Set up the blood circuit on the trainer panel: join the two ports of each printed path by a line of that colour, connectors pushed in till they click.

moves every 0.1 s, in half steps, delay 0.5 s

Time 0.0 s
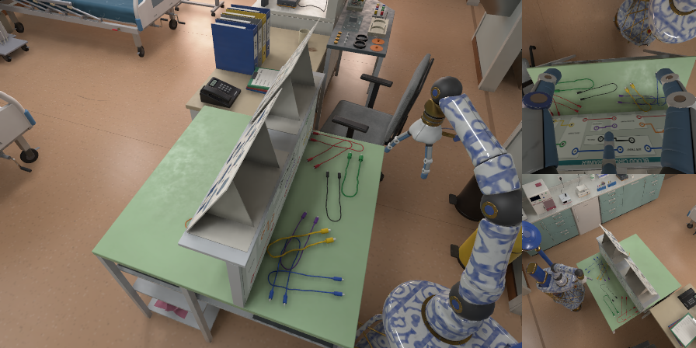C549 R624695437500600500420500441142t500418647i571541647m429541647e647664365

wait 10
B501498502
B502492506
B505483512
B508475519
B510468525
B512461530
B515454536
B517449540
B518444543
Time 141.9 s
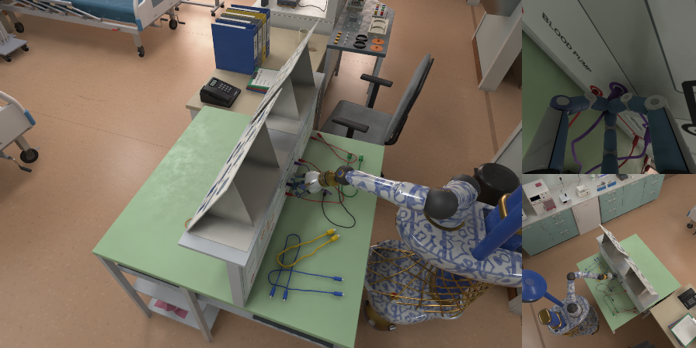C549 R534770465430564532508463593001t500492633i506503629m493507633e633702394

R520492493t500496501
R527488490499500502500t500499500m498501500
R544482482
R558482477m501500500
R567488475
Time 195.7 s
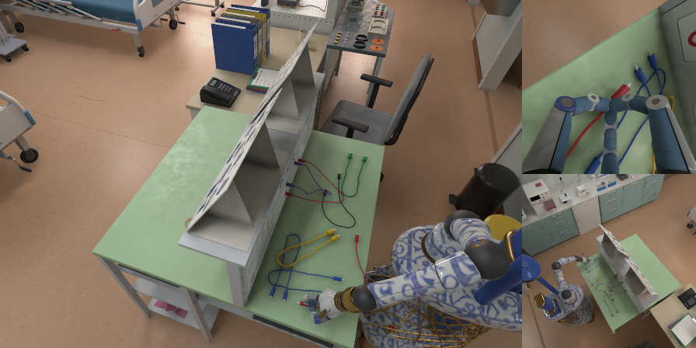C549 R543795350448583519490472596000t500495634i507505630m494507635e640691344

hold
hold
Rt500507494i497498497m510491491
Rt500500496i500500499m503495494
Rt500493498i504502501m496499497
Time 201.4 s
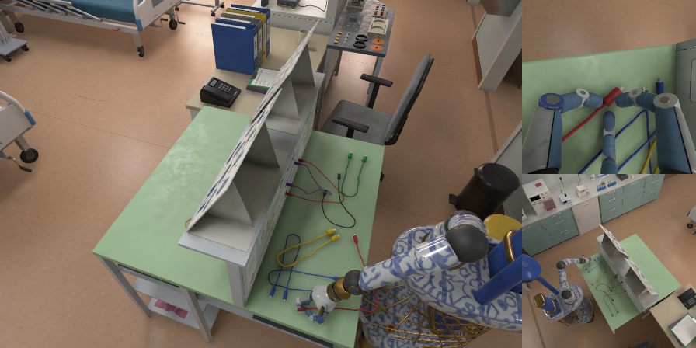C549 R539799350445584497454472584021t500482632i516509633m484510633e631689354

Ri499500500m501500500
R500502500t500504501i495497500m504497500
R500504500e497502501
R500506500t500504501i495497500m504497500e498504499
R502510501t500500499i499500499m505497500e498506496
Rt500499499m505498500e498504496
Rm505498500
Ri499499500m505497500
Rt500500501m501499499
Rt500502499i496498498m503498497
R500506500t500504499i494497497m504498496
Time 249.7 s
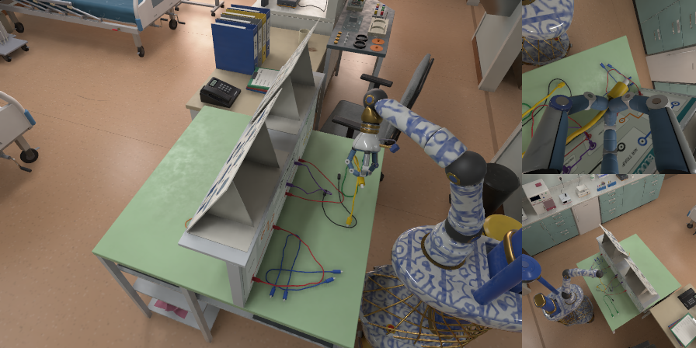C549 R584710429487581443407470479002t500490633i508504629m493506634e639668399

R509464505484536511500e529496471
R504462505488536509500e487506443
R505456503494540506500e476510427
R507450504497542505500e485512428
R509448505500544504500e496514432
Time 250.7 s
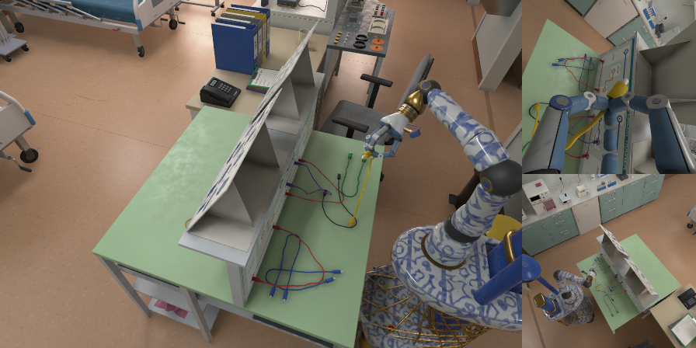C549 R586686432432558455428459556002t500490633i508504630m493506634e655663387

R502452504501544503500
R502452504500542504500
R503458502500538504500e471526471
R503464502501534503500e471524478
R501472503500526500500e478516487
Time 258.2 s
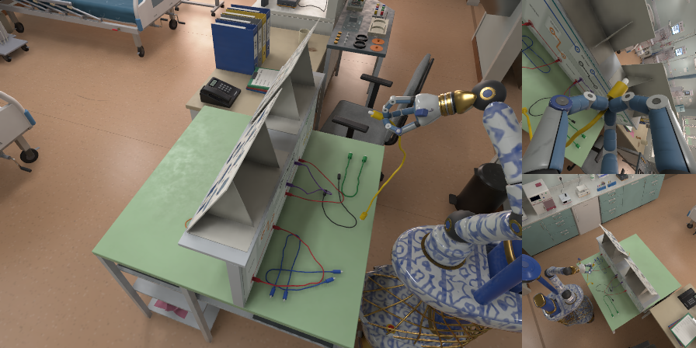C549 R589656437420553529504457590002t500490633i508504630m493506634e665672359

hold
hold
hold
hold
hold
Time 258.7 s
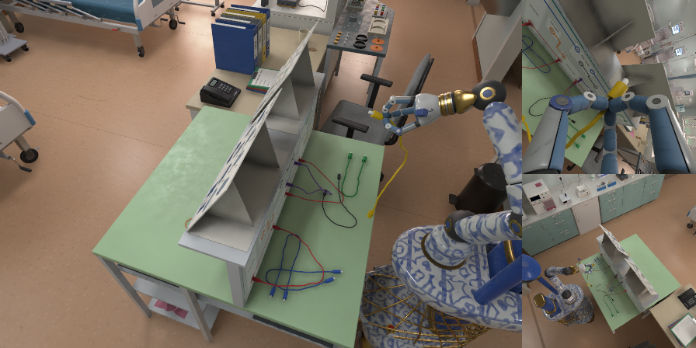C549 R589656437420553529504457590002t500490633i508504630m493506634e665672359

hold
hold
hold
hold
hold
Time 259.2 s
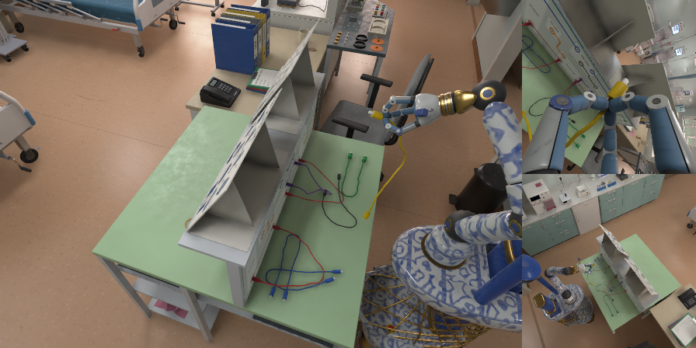C549 R589656437420553529504457590002t500490633i508504630m493506634e665672359

hold
hold
hold
hold
hold
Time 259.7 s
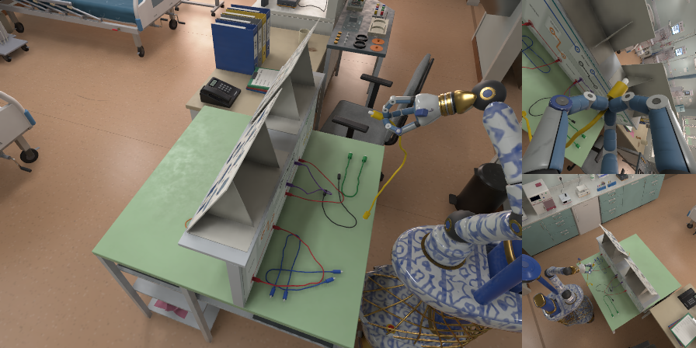C549 R589656437420553529504457590002t500490633i508504630m493506634e665672359

hold
hold
hold
hold
hold
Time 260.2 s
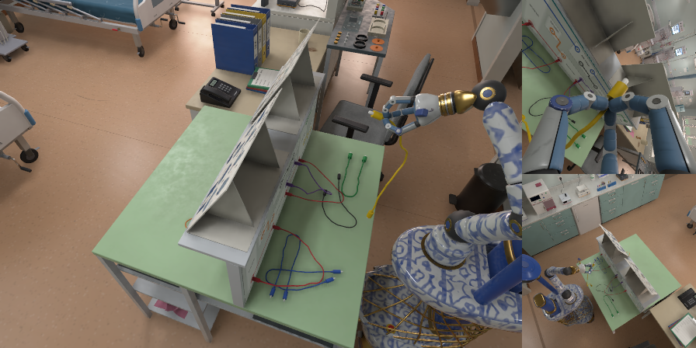C549 R589656437420553529504457590002t500490633i508504630m493506634e665672359

hold
hold
hold
hold
hold
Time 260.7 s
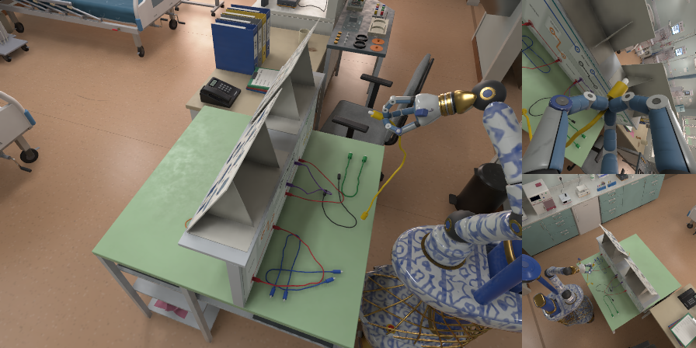C549 R589656437420553529504457590002t500490633i508504630m493506634e665672359

hold
hold
hold
hold
hold
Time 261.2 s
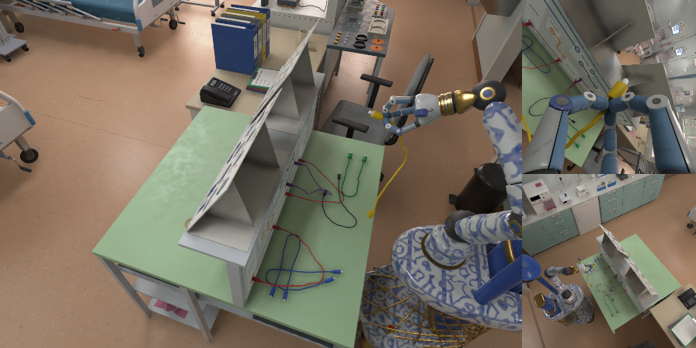C549 R589656437420553529504457590002t500490633i508504630m493506634e665672359

hold
hold
hold
hold
hold
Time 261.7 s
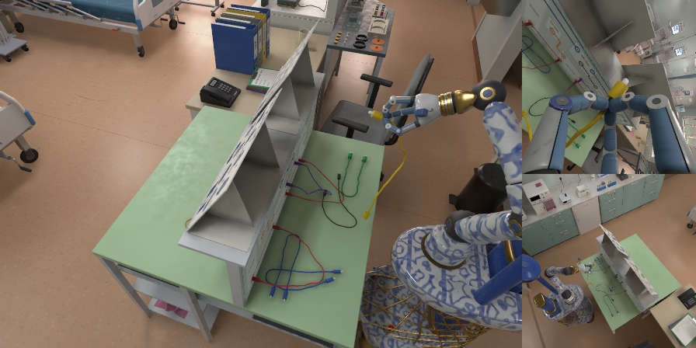C549 R589656437420553529504457590002t500490633i508504630m493506634e665672359

hold
hold
hold
hold
hold
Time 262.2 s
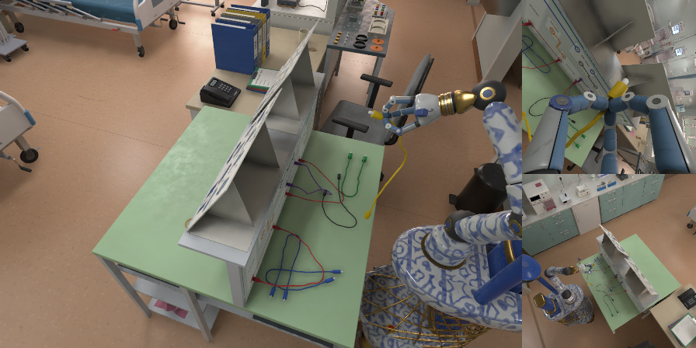C549 R589656437420553529504457590002t500490633i508504630m493506634e665672359

hold
hold
hold
hold
hold
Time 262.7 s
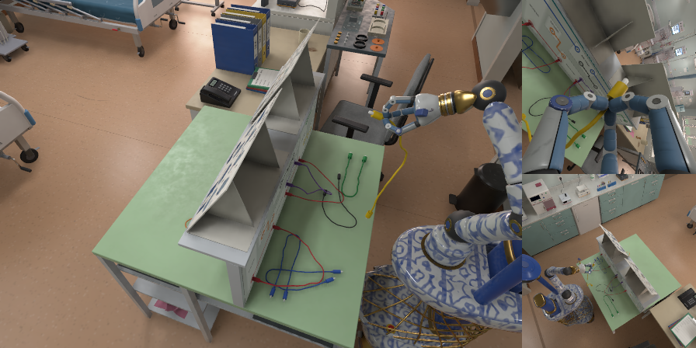C549 R589656437420553529504457590002t500490633i508504630m493506634e665672359

R502506520
R506510541
R509516559
R511518572
R511520579
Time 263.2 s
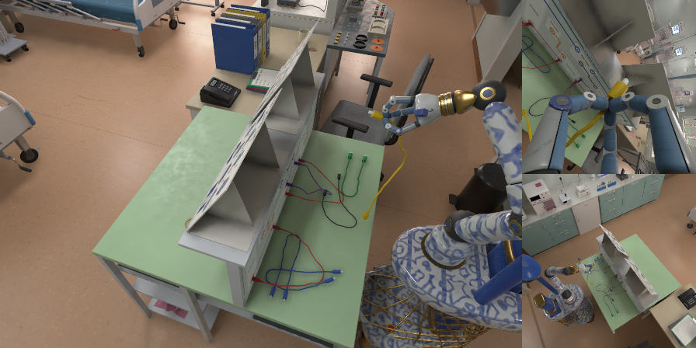C549 R589656437420553529504457590002t500490633i508504630m493506634e665672359

R511522579500502500500
R511524574e497484545
R510530569
R505544550
R504556528
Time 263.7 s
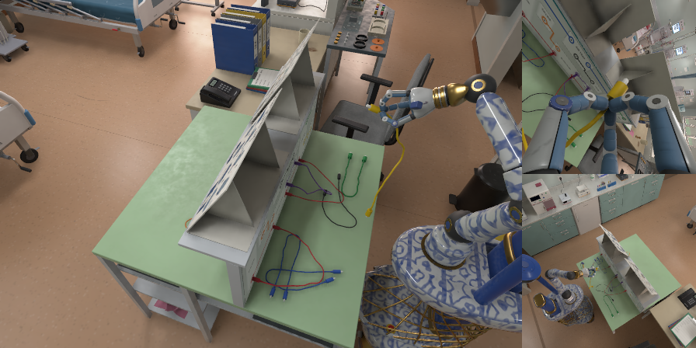C549 R591660451420553528504457590002t500490633i508504630m493506634e666668366

R501560514501502498500
R497558517
R491548530
R488540544
R485538552
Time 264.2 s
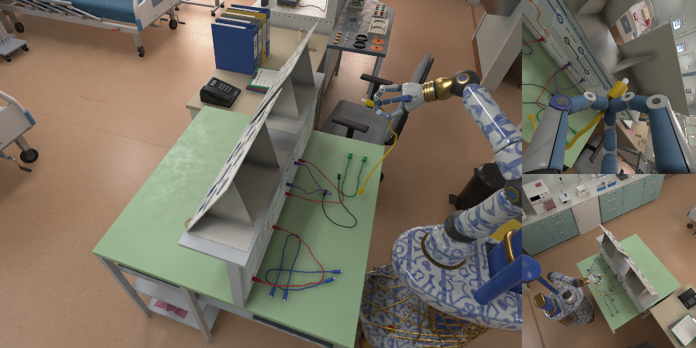C549 R593670469420552529504457590002t500490633i508504630m493506634e667664377

R486540555
R485542556
R486544559501502498500
R489550561502502497500
R492556560505504496500
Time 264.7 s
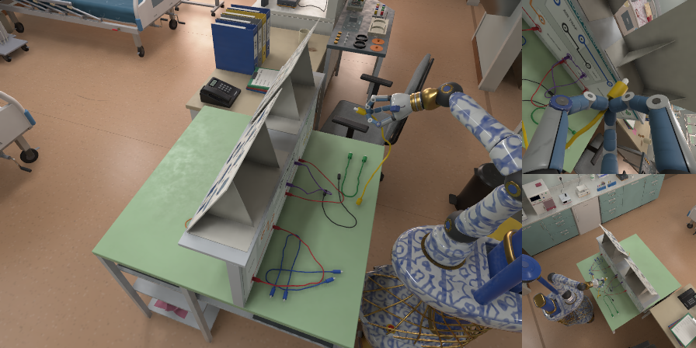C549 R590684477420553529504457590002t500490633i508504630m493506634e668662382

R496560561506506494500
R498564557507506492500
R501566557508506491500
R505570554509508489500
R507572555509508489500
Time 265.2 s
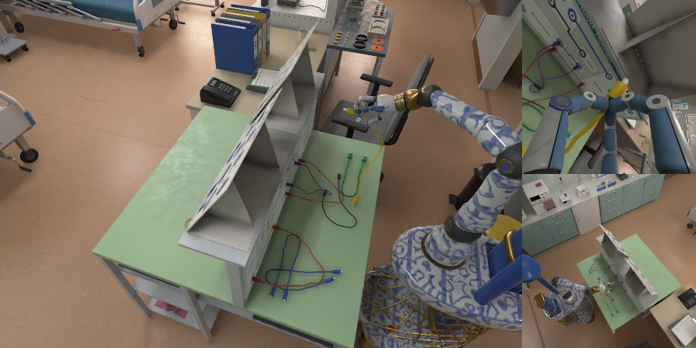C549 R586697493421554530504456590002t500490633i508504630m493506634e669660399

R507570555508508491500
R506570557506508490500e505516561
R505570554507508488500
R507570555507508488500
R506572557507508488500
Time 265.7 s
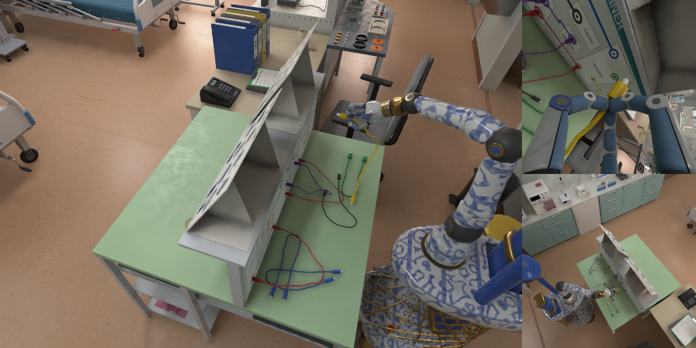C549 R587716510428558538506450586002t500490633i508504630m493506634e670661414

R506572557507508488500
R506572557504506489500
R506572557504506489500
R504574559505508487500
R504572559505508487500
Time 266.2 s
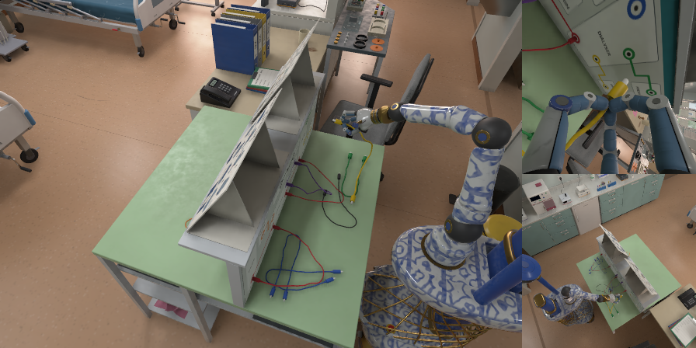C549 R588736525437562547505444582002t500490633i508504630m493506634e670666432

R503572558504506489500
R499572560503506490500
R493568559503506490500
R485562556502504492500
R479556555501504494500
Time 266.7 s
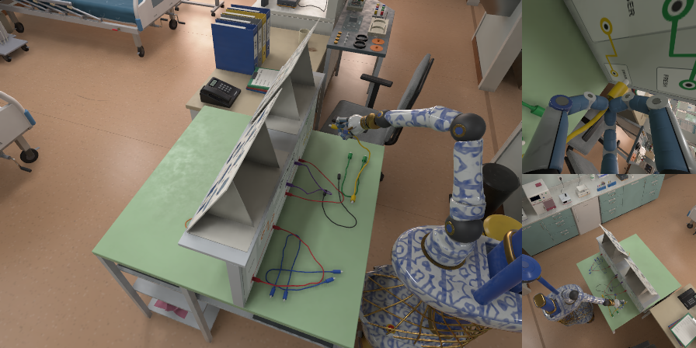C549 R589759543448567554503439579002t500490633i507504630m493506634e662677451

R472548551
R466538545
R472530539
R476524532503500499500
R484514519
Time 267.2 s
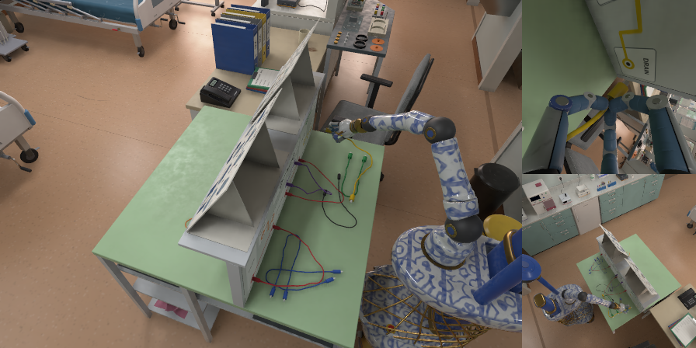C549 R587777558455569556501437578002t500490633i508504630m493506634e652689461

hold
hold
hold
hold
R497498501500498500500
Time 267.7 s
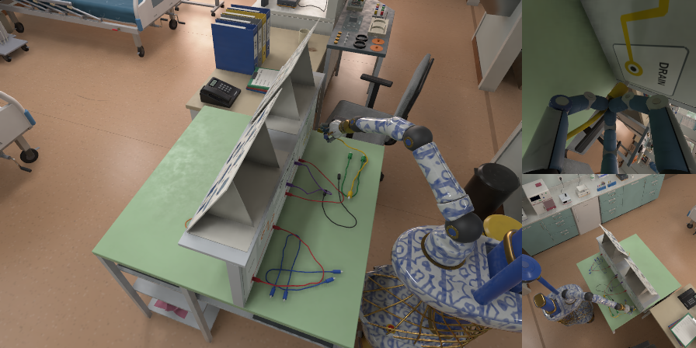C549 R580787569457570557501437578002t500490633i508504630m493506634e641705468

R493500503500496500500
R492502505500494500500
R492500505501492503500
R493498503501492503500
R493498503500494500500
R491500504500494500500
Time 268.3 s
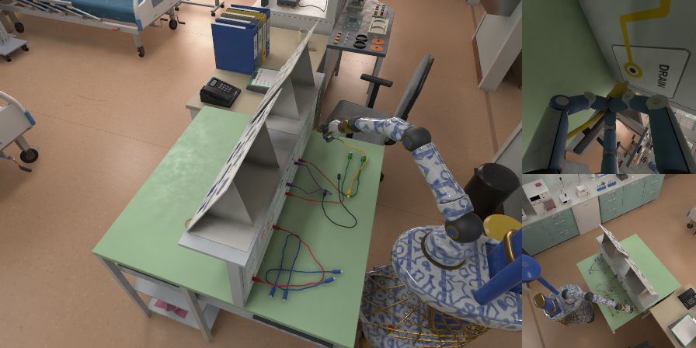C549 R579787569456569557500436577002t500490633i508504630m493506634e641706469

R491502504500494500500
R493500503500492500500
R492500502502492501500
R493500503
R493500503
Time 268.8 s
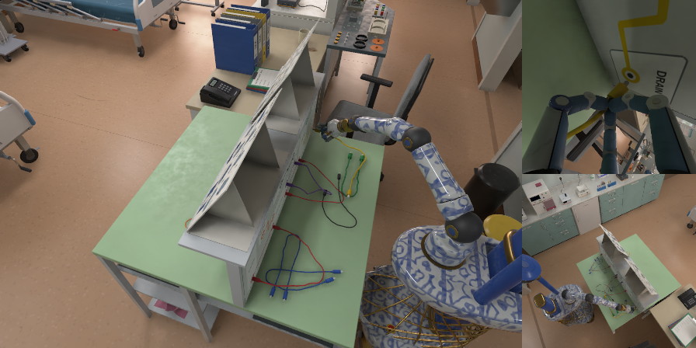C549 R577787570452569554496436577002t500490633i508504630m493506634e643709471

R492500502
R492498502499500502500
R492500502500498504500
R500502500500500500500
hold
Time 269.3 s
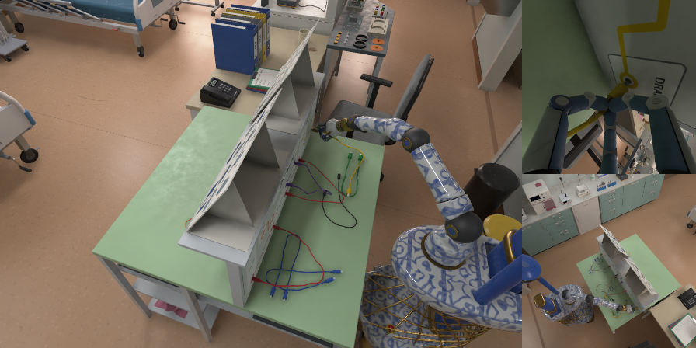C549 R575787571449568552492436576002t500490633i507504630m493506634e643712473

hold
hold
hold
hold
hold
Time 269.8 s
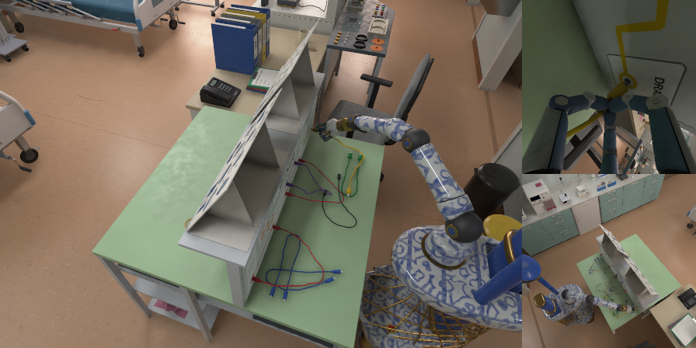C549 R575787571449568552492436577002t500490633i507504629m493506634e644712473

hold
hold
R498500499501498503500
R498500499504494509500
R498498499505492515500
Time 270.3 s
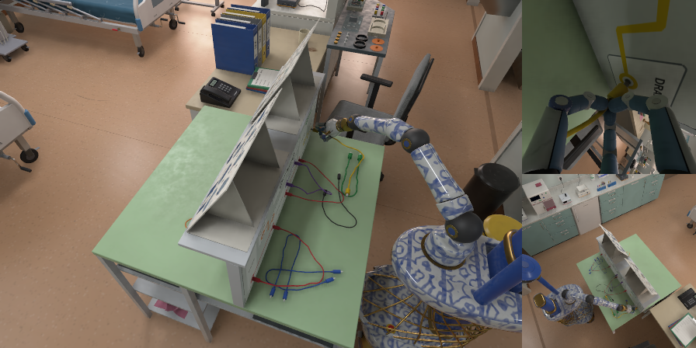C549 R575787571449568552492436577002t500490633i507504629m493506634e643712473

R498498496506492517500
R497496498505492515500
R495496501502496508500
R491498504t500506497i499500499m508494494
R486500503t500507496i498499498m509493493
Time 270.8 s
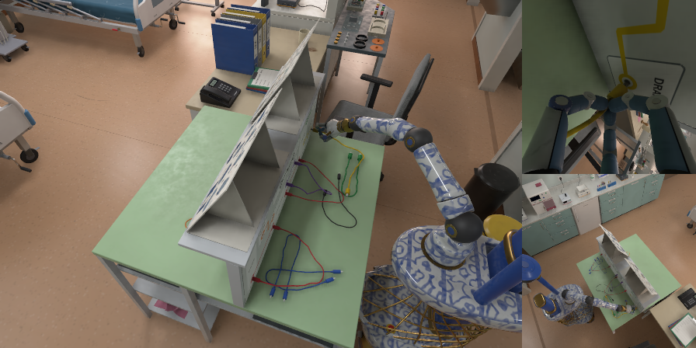C549 R574787571444565552493434575002t500490633i507504630m493506634e647712475

R484500504i497499498
R482500503t500508496i497498498m510492493
R479502504t500508496i497498498m511492492
R475502506t500509495i496498497m512492491
R473502507t500510495m513491491
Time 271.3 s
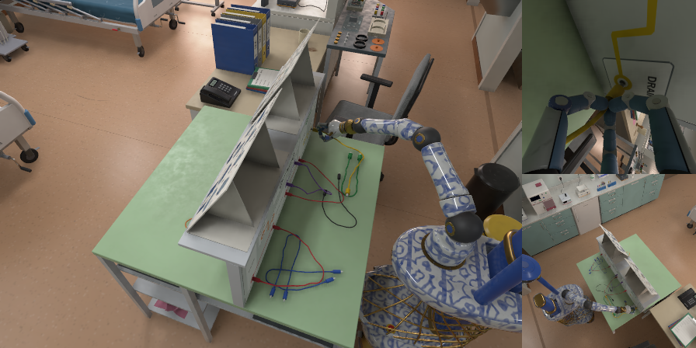C549 R574786571437559551496432573003t500490633i507504630m493506634e656715478

R471502506
R471502506t500511494i496498498m515491490
R468502507t500512493i495498497m516491489
R464502506
R497504501500500500500t500514493i494498496m517491488 B500500500
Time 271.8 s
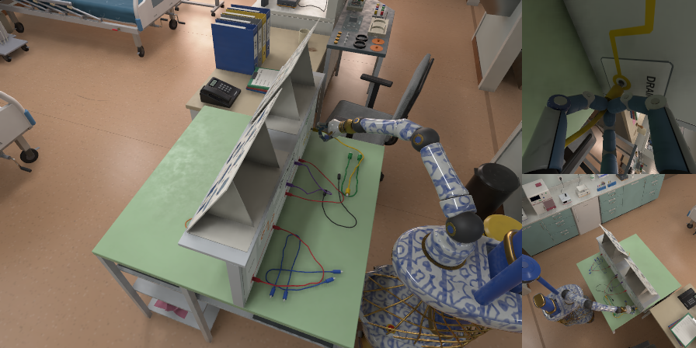C549 R573786571437559551496432573002t500489632i506503628m492505633e655715478

R497504501
Rt500514491i493497495m518489486
hold
Rt500514490i492495494m519488484
hold
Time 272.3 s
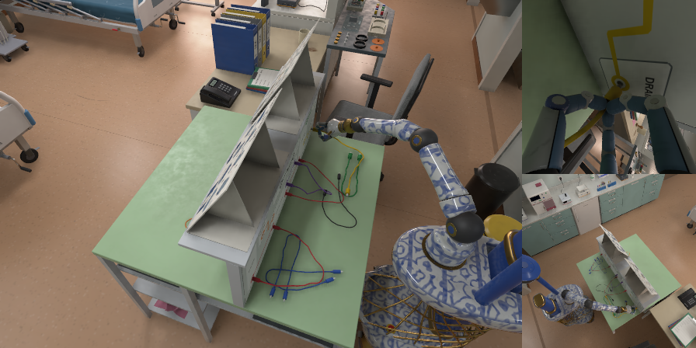C549 R573786572437559551496432573003t500488632i505502627m491504632e653716478

Rt500515490i491495493m520487483
R495500501
R501500498
R506502494497502493500
R513504494492508481500
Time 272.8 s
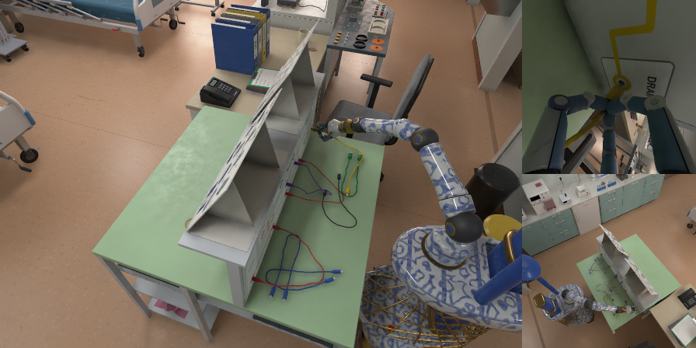C549 R573786572438559551496432573002t500490633i505503627m491506633e655716478

R514498497493510480500i492495493m519488484
R508494498497508489500t500515489i490494492m520487482
hold
Rt500512491i494496495m517488486
Rt500511492i495496496m516489487
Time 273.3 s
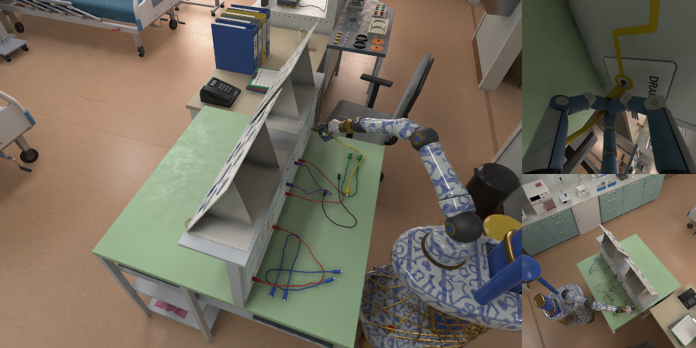C549 R574787571440562551494434574001t500491633i505503628m492506634e654714478

R500500500500496500500
R496502500501490505500
R493502500503486511500
R495500501504484512500t500512491i493496495m517488486
R495500501505486510500t500513490i492495493m518487484
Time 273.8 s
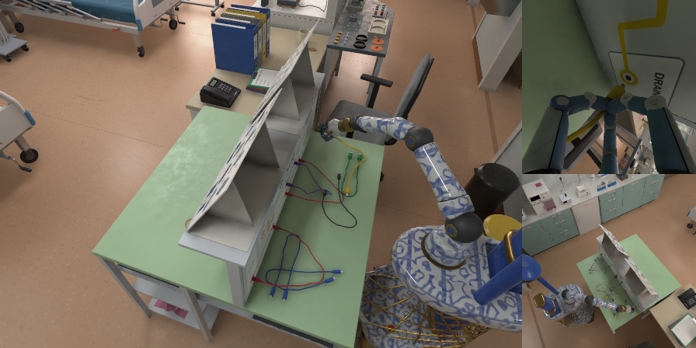C549 R576787571447567552493435576001t500491633i505503628m492507634e646711474

R495500501t500514489i490494492m520487482
R493500500t500511492i494496495m516489487
R492498502
R492498502501500503500t500512491m517488486
R492500502501498505500t500513490i492495493m519487484
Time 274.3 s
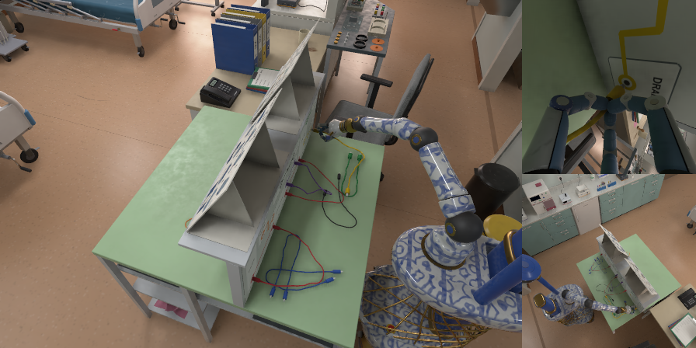C549 R575787571438562548490433573001t500491634i505503629m492507634e653714477

R500500500498500499500t500515488i490494491m521486481
hold
R498500499501500498500
hold
R497500501
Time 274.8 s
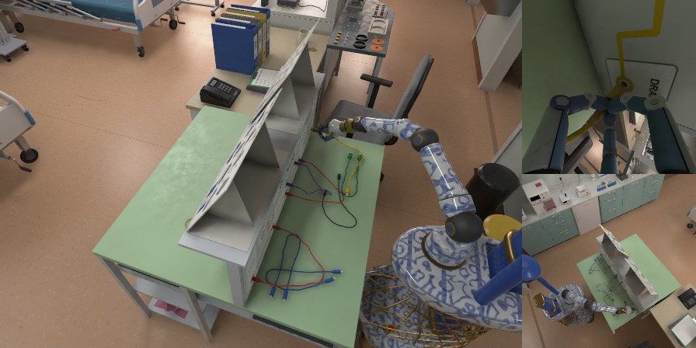C549 R574787571435560548490432572001t500491634i505503629m492506634e655717479

hold
hold
R495496497
R494494494
R492496498
R489500503
